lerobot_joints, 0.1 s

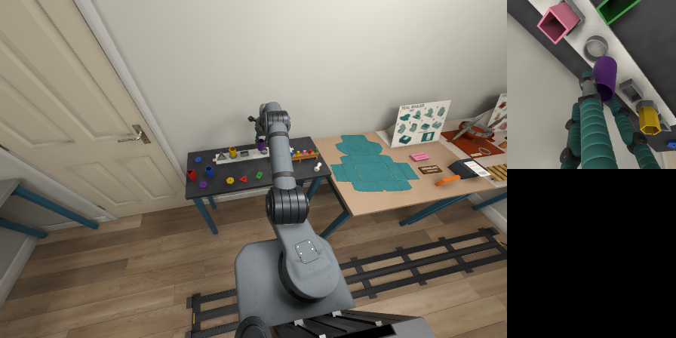R joints -10 17 69 53 -5 42 67, 822 -24 137, 38 1 -92, -92 -4 -38, 49. Torso joints 877. Base. Head -9 52. Camera 14 157 883, 61 -10 -79, -16 -99 0
{"j1.pos": -10.2, "j2.pos": 16.7, "j3.pos": 69.2, "j4.pos": 52.6, "j5.pos": -5.4, "j6.pos": 42.0, "j7.pos": 66.7, "grip.pos": 38, "t1.pos": 876.5, "forward.pos": 0.0, "left.pos": 0.0, "turn_left.pos": 0.0, "pan.pos": -9.3, "tilt.pos": 52.1}

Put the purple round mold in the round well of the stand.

{"j1.pos": -5.8, "j2.pos": 12.9, "j3.pos": 73.7, "j4.pos": 43.0, "j5.pos": -7.7, "j6.pos": 47.9, "j7.pos": 65.9, "grip.pos": 29, "t1.pos": 876.5, "forward.pos": 0.0, "left.pos": -0.1, "turn_left.pos": 0.0, "pan.pos": -9.4, "tilt.pos": 52.1}
